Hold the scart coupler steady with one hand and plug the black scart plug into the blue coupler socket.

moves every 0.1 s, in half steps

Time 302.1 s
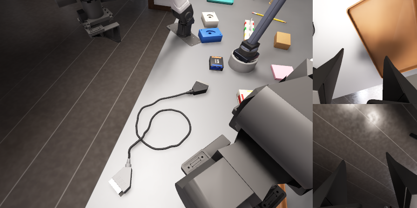C553 R460596402501600500552499414075 L537595277501600501552501415075

L500500500500500500495
R512500498497502499500 L500500509501508502500
R533500493495506498500 L498500524504520502500
R566502490492514498500 L498502545507538505500
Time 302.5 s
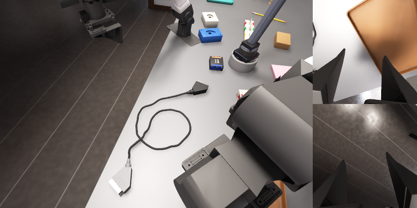C553 R462597402502600499551498414075 L537595278501600502548502412070

R599500483488520495500 L497502568512558509500
R623498478486524492500 L498502582516572512500
R636500476487528489500 L501502587517582513500
R643504477489530485500 L500502590517586513500
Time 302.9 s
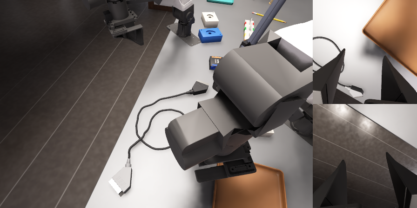C553 R485597399508599492535489407075 L536597293499599513501513401070

R644508478492528482500 L500502594517586513500
R646510482494528481500 L500504597520586514500
R647512484497528479500 L501506596521586516500
R647514484501528477500 L501506596522586518500
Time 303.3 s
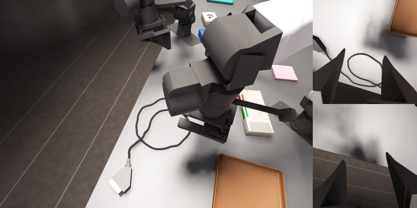C553 R512599395519597487516484403075 L536599311502597526448523418070

R643518486502526476500 L500508594520586519500
R642522486507526475500 L500510594522584519500
R644526490511526475500 L501512596522584519500
R641528489516524475500 L502514593524582518500
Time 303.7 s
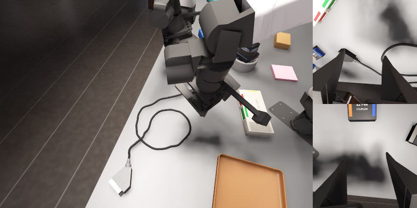C553 R535603393530595488500487401075 L536601326507593535415524453070

R636528492518522476500 L506520591525578516500
R613524493519518480500 L507518577521564513500
R584520498516512484500 L507516558517548509500
R552516503513506490500 L504512535510530506500
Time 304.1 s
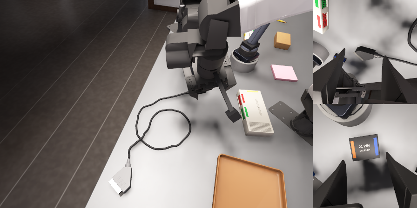C553 R557607390541591493486498401075 L536603340516589542402518498070

R528510505 L504510519
R512506505
hold
hold
R513514502501502493500
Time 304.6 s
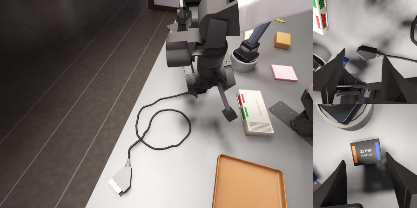C553 R559608390541591494485500401075 L536604341516589542402517502070

R525528500499504487500
R526544501501504486500
R519552501
R510544501
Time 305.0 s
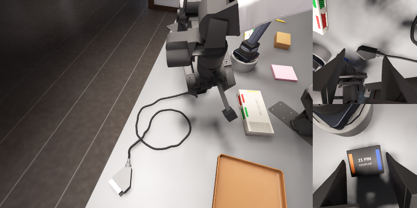C553 R562615389546588492483500401075 L536604341516589542402517502070

hold
hold
R506504506503500498460
R506504506503500498460
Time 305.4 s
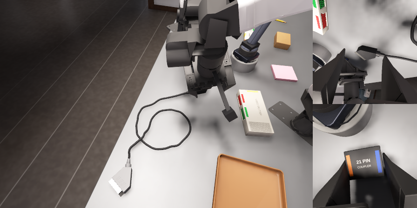C553 R562617389546588492483500401060 L536604341516589542402517502070

R503504505502500496460
R503504505501500497490
R505504504502500499490
R504490502501500497490
R506466499499500498500
R507446496496500498500
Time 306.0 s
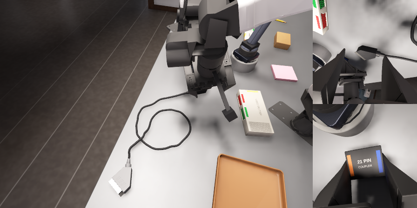C553 R563616390547588493483501401059 L536604341516589542402517502070

R506436490
R504448491
hold
hold
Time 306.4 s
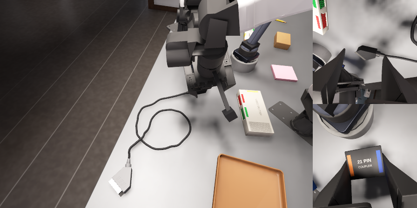C553 R563608390547588492483500401059 L536604341516589542402517502070

R505488497
hold
R495490496499498498500
R478496494499492498500
R451500491497480499500
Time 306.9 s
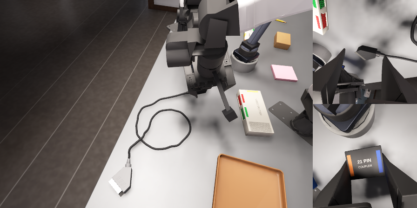C553 R562608390547588492484500401059 L536604341516589542402517502070

R419504486497470502500
R396502483497462502500 L501504527508518502500
R383500484497458502500 L502498561519546510500
R378504487497454502500 L503510586527566515500
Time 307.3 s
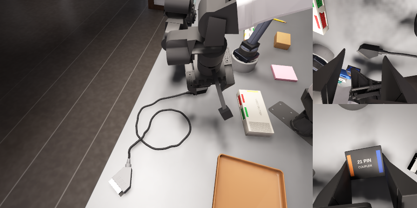C553 R544609387546589501508497400059 L537604346519588544402514514070

R375508490498454504500 L503532590530574517500
R381518494499454503500 L502538568526556513500
R394530496501456502500 L505528536516532507500
R424542499503466501500
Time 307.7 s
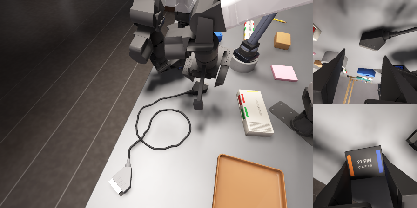C553 R522613385542590512537495407059 L537608358527583549413500549070

R458548503503480501500
R485538506
R495522503502496499516
hold
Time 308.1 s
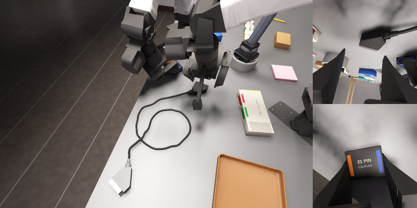C553 R517619385540590515545495411059 L537608358528583549413500550070

R498508508
hold
hold
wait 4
R498494504
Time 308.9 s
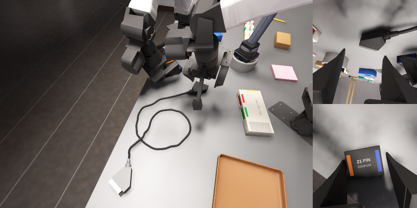C553 R517619385540590515546495411075 L537608358528583549413500550070

R497474502500500500500
R496452498498506501500
R494436494495514503500
R494436494496536505500
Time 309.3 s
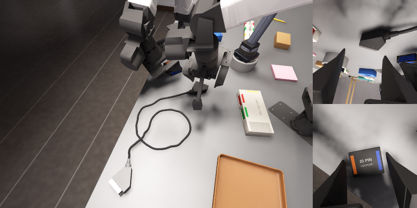C553 R517615386541590516544496410075 L537608358528583549413500550070

R492452498494562506500
R493468504496582505500
R496478509497590502500
R493480508497590499500
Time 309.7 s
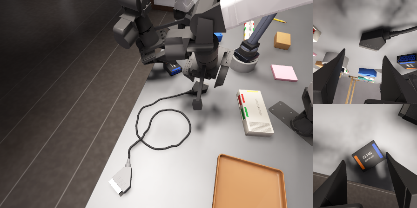C553 R516606386540591496499495400075 L537608358528583549413500550070

R492482509495590496500
R487484510495590491500
R486490512494592490500
R486496512492588486500
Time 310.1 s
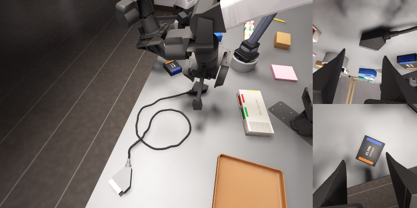C553 R513604388534590473445495417075 L537608358528583549413500550070

R488504511491584484500
R489508509491570484500
R491508505491552489500
R494504501493532492500
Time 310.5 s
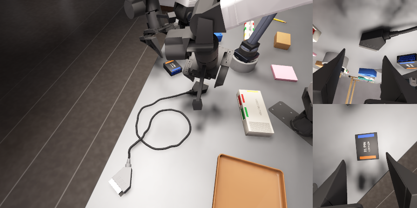C553 R511605390525586456414499449075 L537608358528583549413500550070

hold
hold
hold
R502512499502502499495 L502500512504504502500
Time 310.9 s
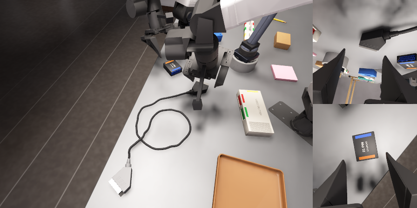C553 R511605391524585453411499454075 L537608358528583549413500550070

R503526501504502500500 L501496522507508508500
R503540501507502501500 L501506530509510511500
R503546501505502502500 L502518531508510514500
R504550500 L503538521505508509500
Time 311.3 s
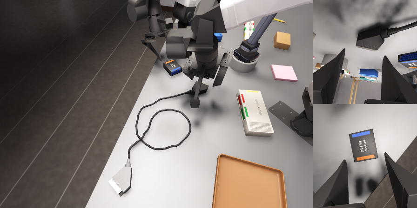C553 R511610390522586455411499455070 L537611362526583550416495553070

R504550502 L503550510504504502500
R504542502504500500500 L502546503
R502530503 L505540504
R502518503 L507528501
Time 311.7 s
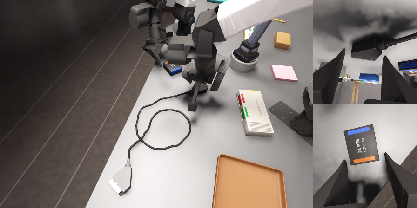C553 R511617390522587455411499455070 L536617363525583550416492554070

R502512503
hold
R502508503502500499460 L505510502501502497460
R502508503502500499460 L504510502501502497460
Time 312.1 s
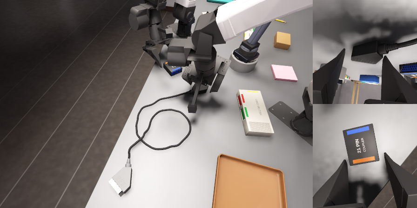C553 R511617390522587455411499455069 L537618363525583550416492554070

R504508502502500499460 L503510501501500497460
R504508502502500499490 L503510501501500497490
R502508503502500499490 L504504502501502497490
R502508503502500499490 L500480500502500499490
L497452502503500501500
